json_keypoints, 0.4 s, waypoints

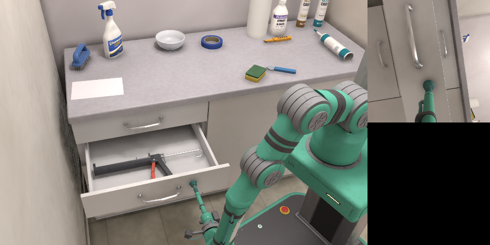R 363 -345 594, -31 -95 0, 0 0 100, 40. Camera 926 406 1713, -43 -63 -65, -83 56 1
{"arm": {"points": [400.0, -230.9, 593.7, 363.1, -345.1, 563.6, 363.2, -345.2, 623.6]}}

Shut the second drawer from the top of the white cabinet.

{"arm": {"points": [392.2, -253.3, 594.2, 355.5, -367.5, 563.9, 355.6, -367.7, 623.9]}}
